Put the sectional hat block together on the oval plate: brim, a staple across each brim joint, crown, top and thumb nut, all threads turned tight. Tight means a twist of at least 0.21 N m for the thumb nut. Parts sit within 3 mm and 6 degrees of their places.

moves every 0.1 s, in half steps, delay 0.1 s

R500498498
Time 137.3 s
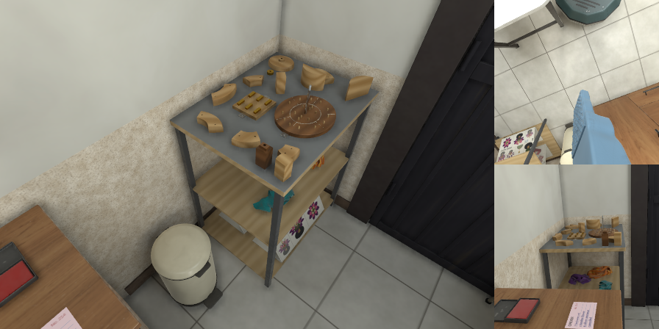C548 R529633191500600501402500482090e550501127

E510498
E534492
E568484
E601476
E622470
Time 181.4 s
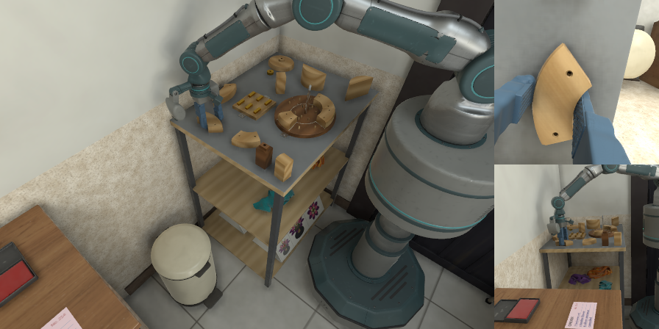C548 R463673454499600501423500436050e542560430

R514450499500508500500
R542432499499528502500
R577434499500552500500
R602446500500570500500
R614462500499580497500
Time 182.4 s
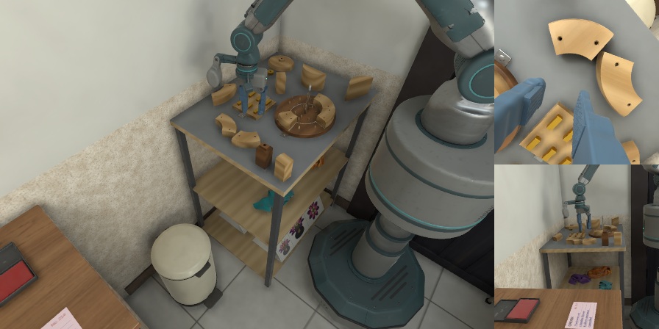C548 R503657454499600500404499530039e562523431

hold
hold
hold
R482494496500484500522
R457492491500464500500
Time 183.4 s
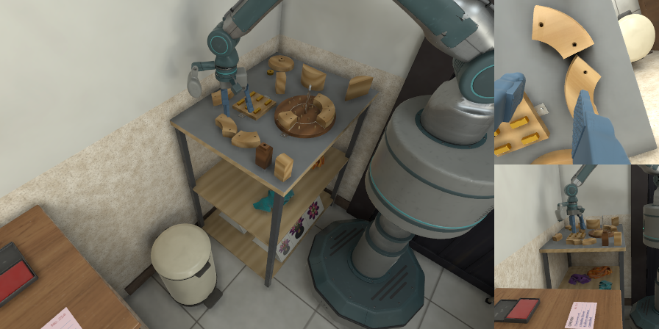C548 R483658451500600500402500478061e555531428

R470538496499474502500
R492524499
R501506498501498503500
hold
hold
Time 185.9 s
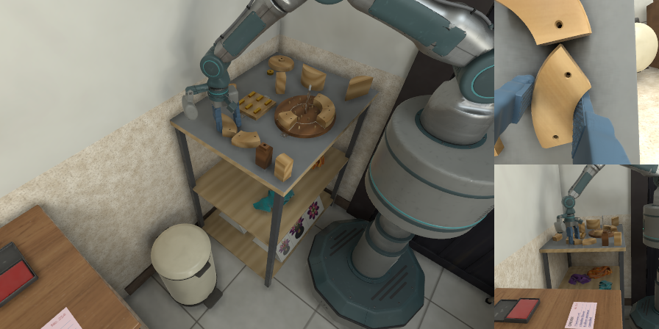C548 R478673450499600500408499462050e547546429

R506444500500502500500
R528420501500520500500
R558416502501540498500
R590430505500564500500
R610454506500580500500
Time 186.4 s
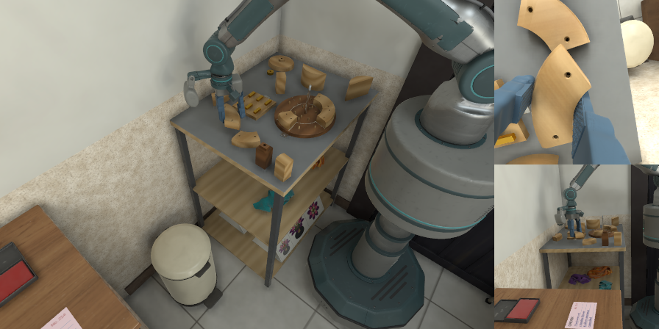C548 R483660450498600500403499475050e553534428

R622474506498590498500
R624484507498592496500
R627492506500592498500
R628496506501592497500
R628498505499592498500
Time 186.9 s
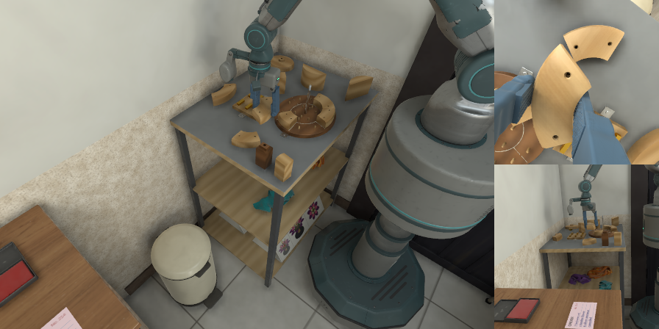C548 R509654452498600500410499543050e569515429

R624502507499592498500
R624508507498590499500
R616514505501586498500
R594522504501568498500
R566528501500546498500
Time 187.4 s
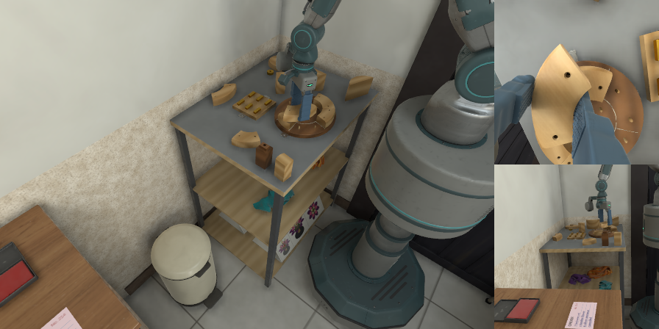C548 R544656453498600500477499597050e582506433

R534520502500524498500
R512506501
hold
hold
hold
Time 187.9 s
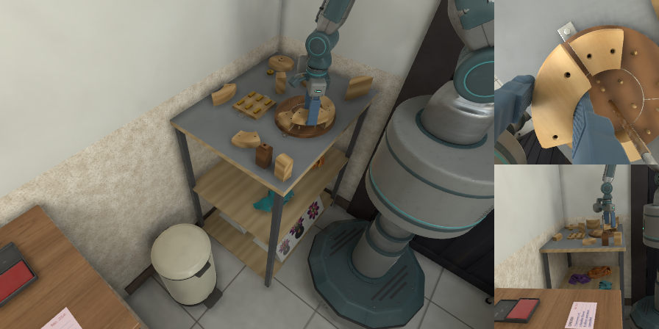C548 R553660454499600501499499600050e582507436

hold
R502498500
R502500500
hold
hold
hold
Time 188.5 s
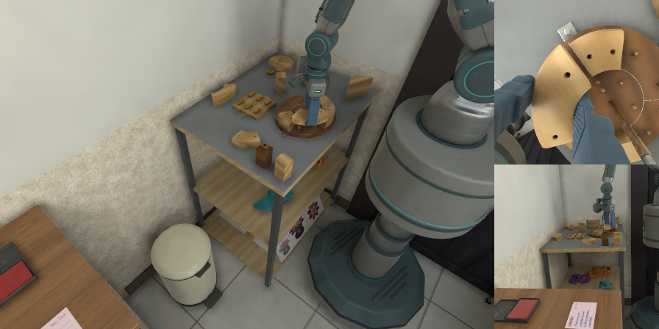C548 R552660454499600501499499600050e582507436

R500500500
R498506500500502500500
R500516500
R502520500
R502522504
R502520508
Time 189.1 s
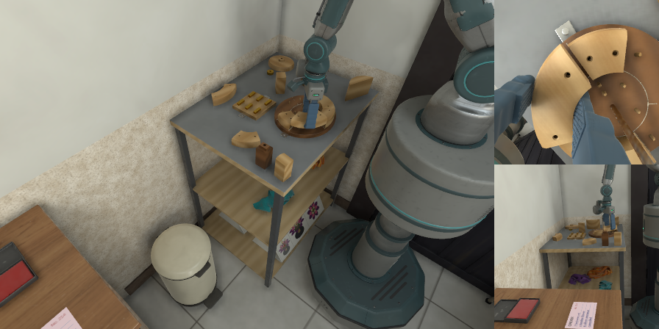C548 R552664454499600501500499600050e579510437

R502516506
R502514502
R502516500
R502518500
R502512500
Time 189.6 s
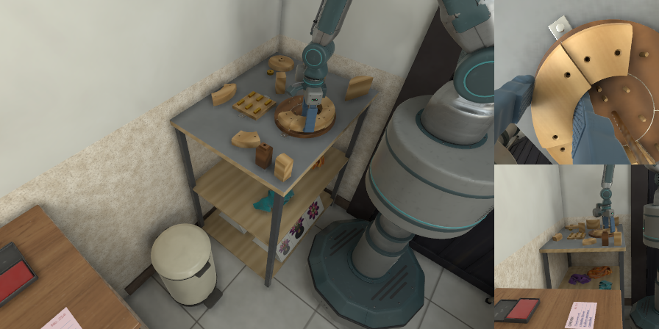C548 R552669455499600501499499600050e576514440

hold
hold
R502500500500500500510
R502496502500500500507
hold
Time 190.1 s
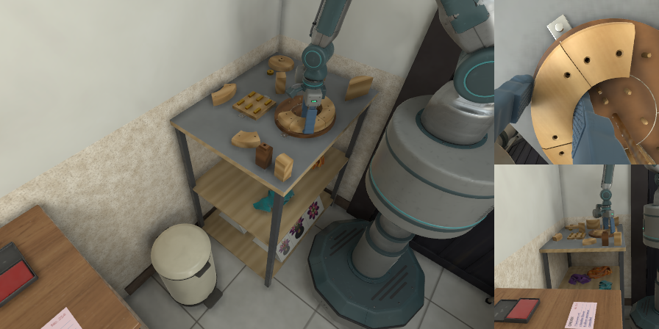C548 R552670455500600501499499600059e575515441

hold
hold
hold
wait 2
R502470500
R502438500
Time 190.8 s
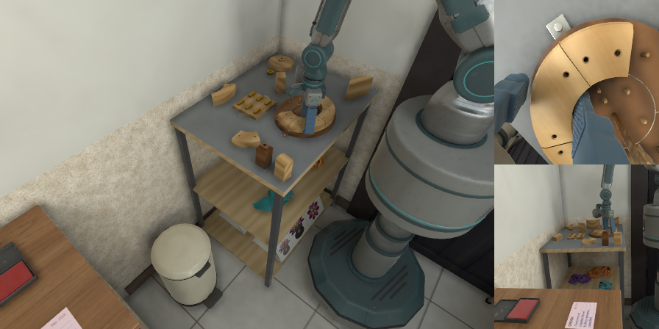C548 R552670456500600501499499600058e575515441

R496408498500490500500
R488402492500474500503
R468424483500442500500
R452460474500414500500
R439486467500398500500
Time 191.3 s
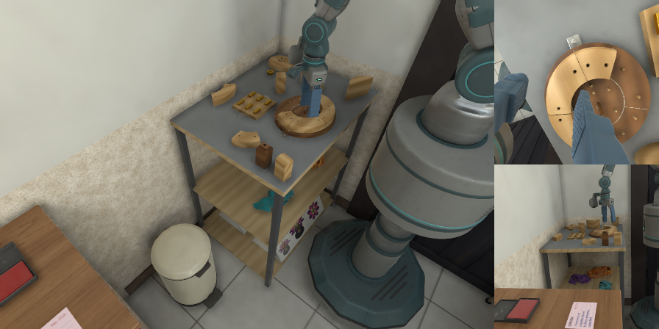C548 R547650453499600501471499596061e587502431

R438496466502396501500
R442498465501396503500
R442498465500396503500
R441498466500396503500
R441498468499396503500
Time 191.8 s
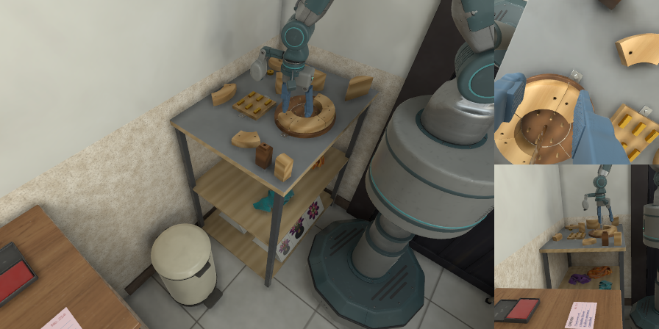C548 R531649444498600501406498534061e581504425

R442498467499394502500
R442498466498394502500
R442498464498396502500
R442498466497396503500
R442498468496396503500
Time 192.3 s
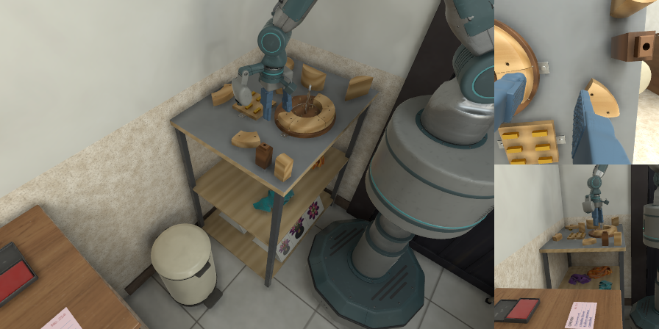C548 R515649436497600499417497444061e573509421

R444504467497396503500
R448530468497404503500
R455556472498416501500
R473570482498446501500
R488562492498474502500
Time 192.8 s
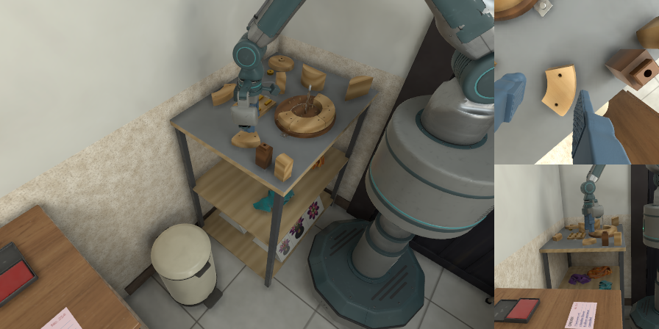C548 R501657428500600496486496401061e563518418

R500536498
R502510500
hold
hold
R504514500
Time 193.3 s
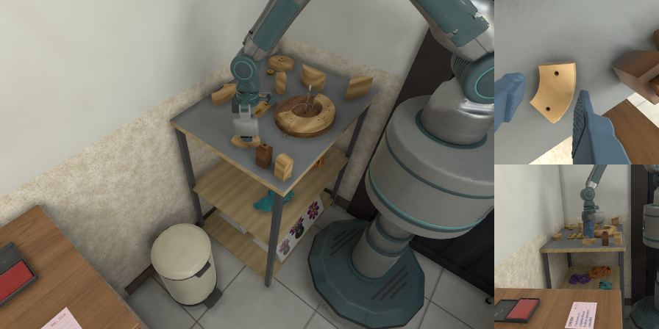C548 R501664427499600495492495400061e558524419

R504530502
R504536502
R502528504
R504516502502498502500
hold
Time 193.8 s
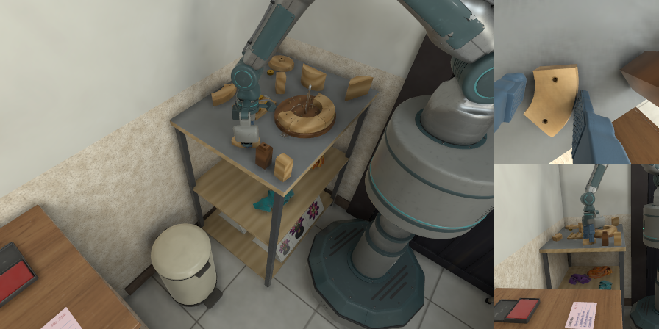C548 R501672428499600495492495400061e555528420

hold
R502496500500502500479
hold
hold
R502496500
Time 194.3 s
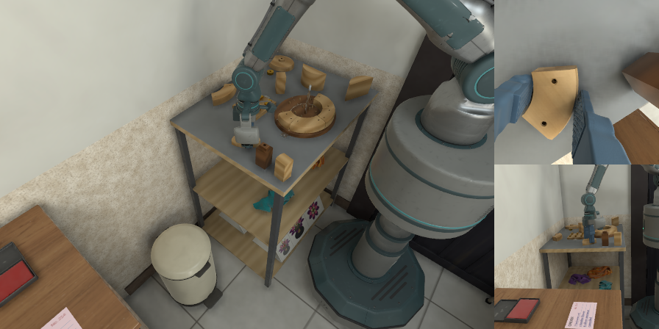C548 R501672428499600496492495400053e554529420

hold
hold
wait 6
R504468500
R504436500
R504402502500504502500
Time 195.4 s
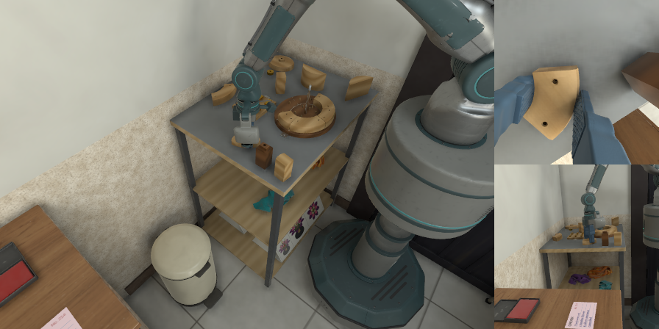C548 R501670428499600495492495400049e555528419

R508384505500508500500
R513374517500520500500
R523378528500534498500
R539402549500562498500
R556432568500586498500
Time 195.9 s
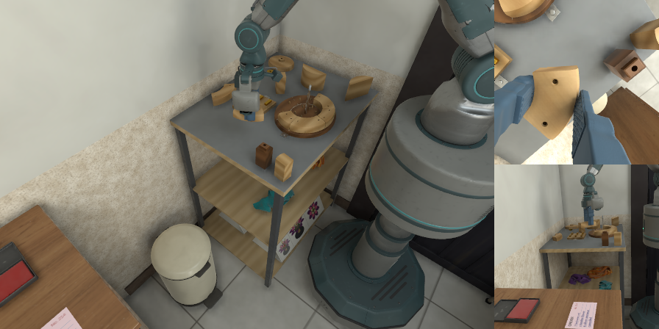C548 R503645430497600496482495402049e571510418

R565466581500602500500
R569486585500608500500
R570496585502610499500
R570498586501610498500
R570498587501610498500
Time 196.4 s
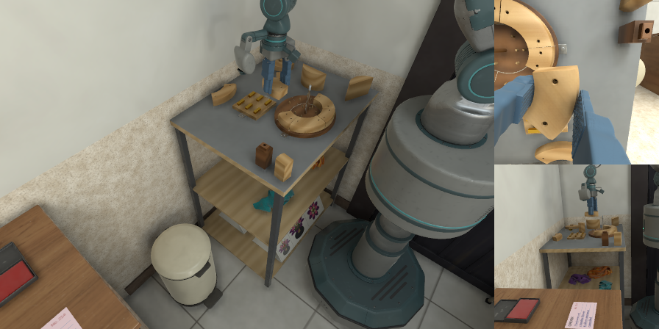C548 R519633451495600498411494455049e584502425

R569498588500612500500
R570498587502612500500
R572498585502610500500
R572498585502610499500
R569500587502610499500
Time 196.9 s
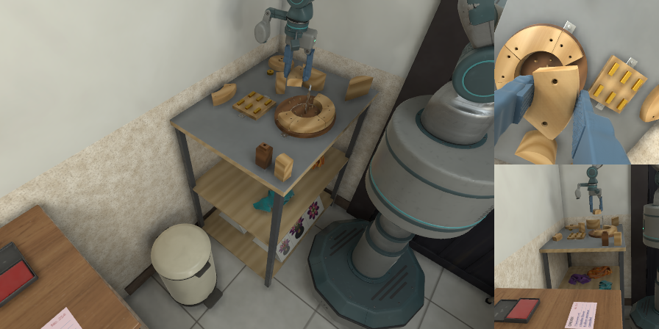C548 R535633472494600502410494542049e593500434

R569516586501608499500
R566538579501602498500
R551574560501578498500
R531600540502550499500
R516602518502526498500
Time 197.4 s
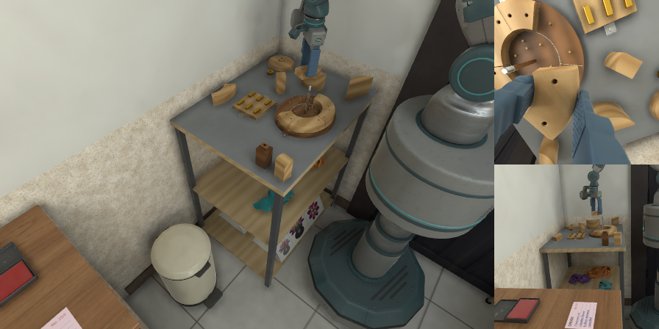C548 R553641494498600505486495599049e596504446

R506580504
R502544498
R502514496
R502498498500500500500
hold
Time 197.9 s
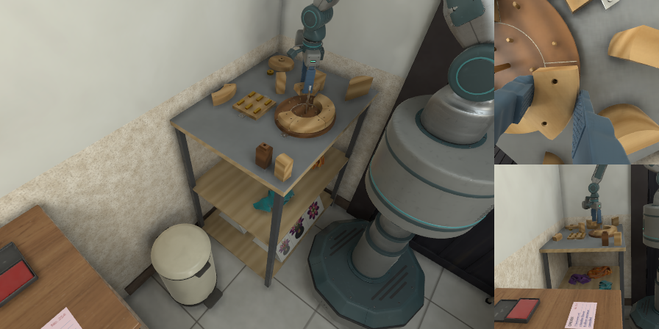C548 R555658497499600506498494600049e589513455

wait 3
R500498498
hold
R500498498
hold
hold
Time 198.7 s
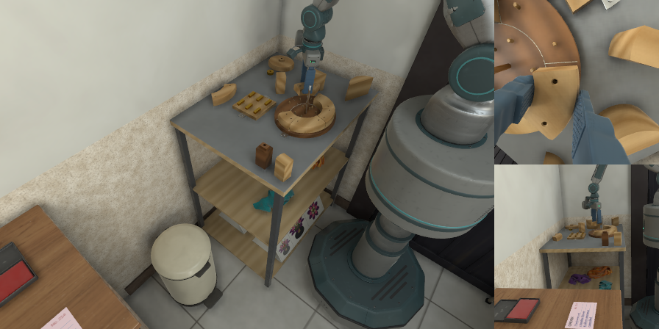C548 R555658497499600506498494600049e589513455

R500502498
R500506500
R500514500
R500518500
R502522498
R504520496
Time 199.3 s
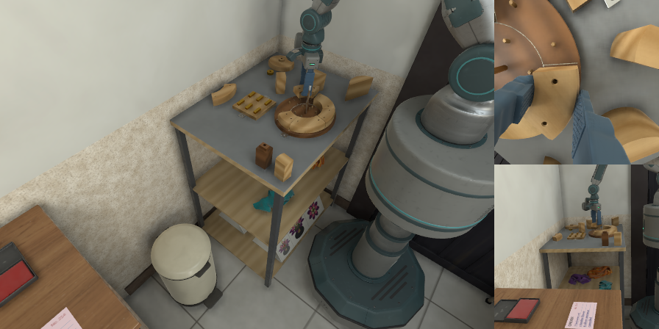C548 R554661497499600505498495600049e588515457

R504516496
R504514498
R502516498
R502518498
R502512498
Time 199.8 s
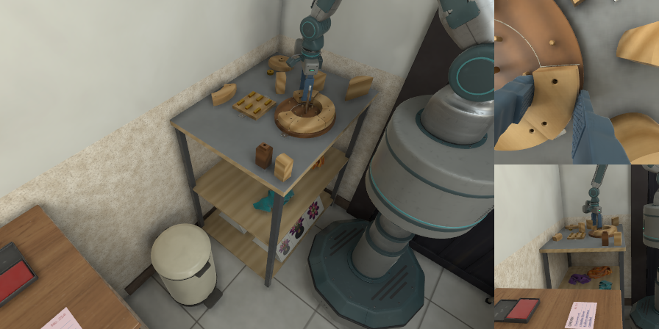C548 R555667497499600506498494600049e586519459

hold
R500502498500500500500
hold
R500502498500500500510
R502498500500500500508
R502496500
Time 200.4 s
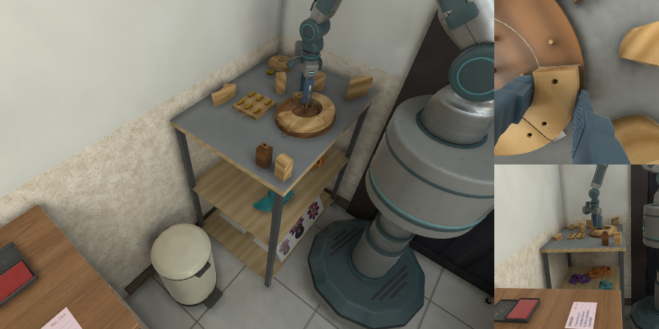C548 R555668497500600505498495600049e585520460

hold
hold
hold
hold
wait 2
R500470500
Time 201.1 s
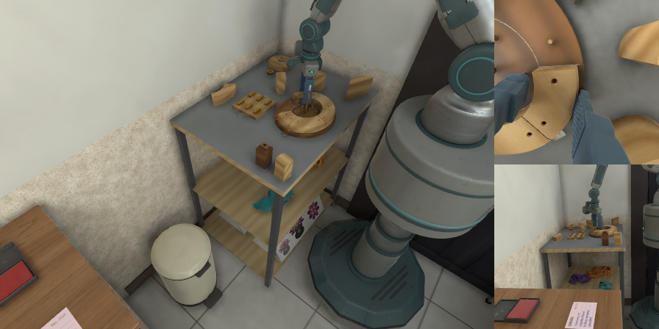C548 R555668497500600505498495600057e585520460

R498440500500496500500
R488418500500480502500
R474418499500456500500
R456440501500428500500
R441466498500406500500
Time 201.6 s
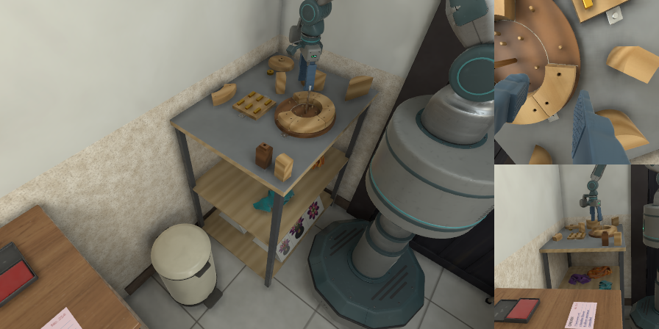C548 R551652497498600506477494597057e590511453

R436488496498396499500
R436492497498396499500
R437496498499396502500
R435496497500394503500
R436498497499394503500
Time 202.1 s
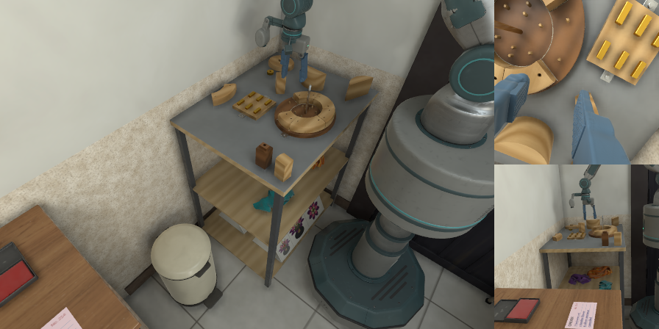C548 R534649496496600502409495541057e585514451

R436496496498394501500
R439498498500396500500
R438498498500396502500
R438498499500396502500
R437498497499394502500
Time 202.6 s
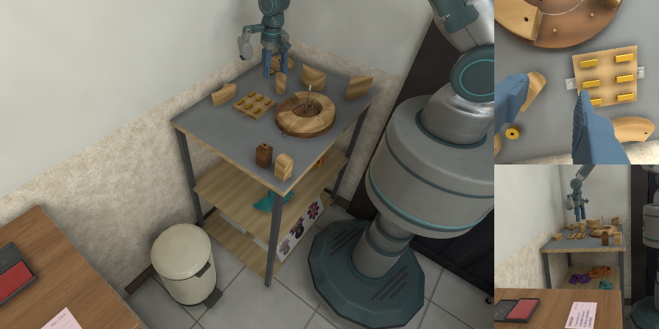C548 R518649496496600498414495450057e576521452

R438498497499394502500
R438498498499396501500
R440498498500396500500
R439502498501396502500
R438508498500394502500
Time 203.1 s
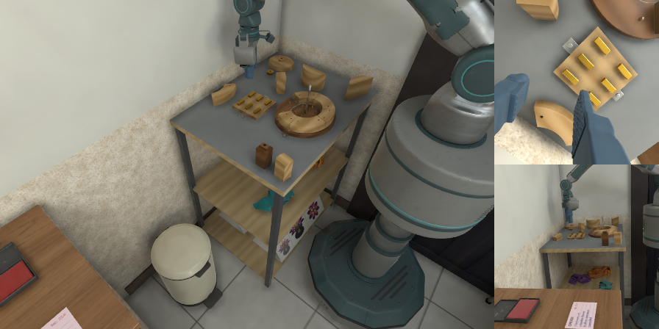C548 R501649496500600495490495401057e567532452

R440516500500394502500
R439532499500396502500
R444546499499404502500
R461558499500432500500
R479556500501462501500
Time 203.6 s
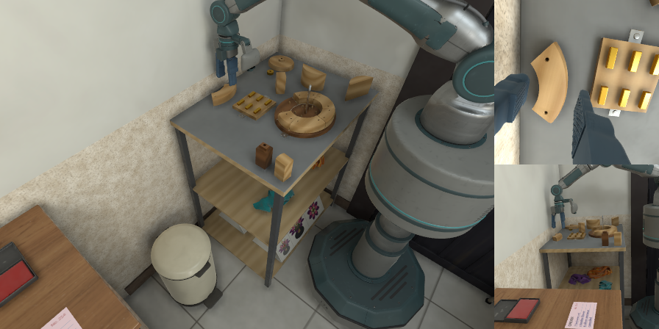C548 R486656495503600496567495426057e556549452

R494536500501484501500
hold
hold
hold
hold
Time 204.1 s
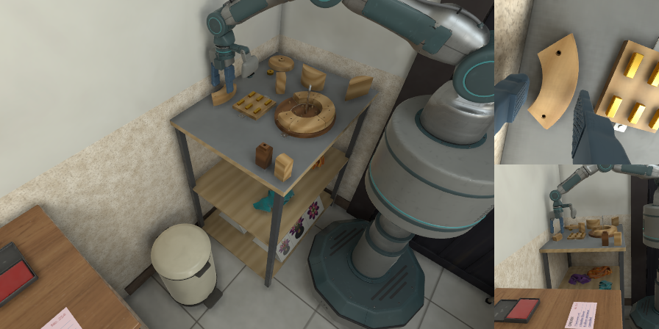C548 R483664495504600497579495439057e553557453

hold
R504496499
R506496501
hold
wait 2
R503514500498500501500
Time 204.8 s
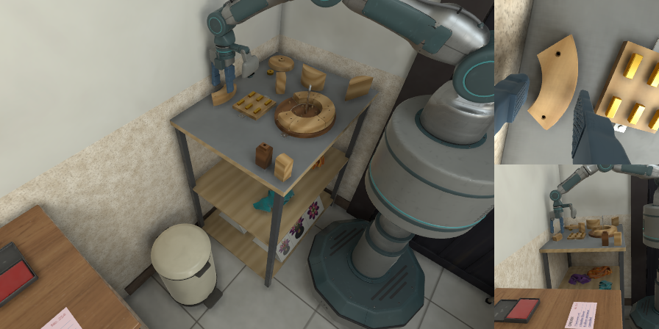C548 R483664496504600497579496439057e554556453

R503528500
R501536502
R500528500
R502516499
R503502500
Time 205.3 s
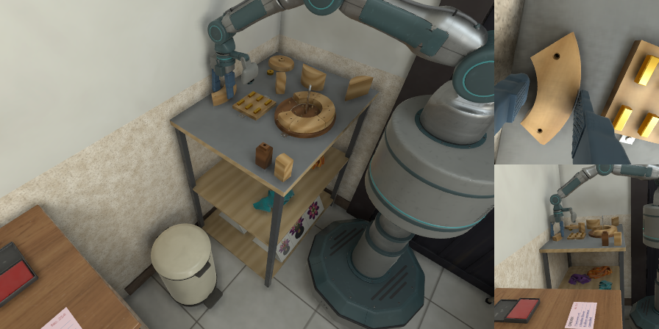C548 R483672496504600497579495439057e553562454

hold
R504498499501500502478
hold
R502496499
hold
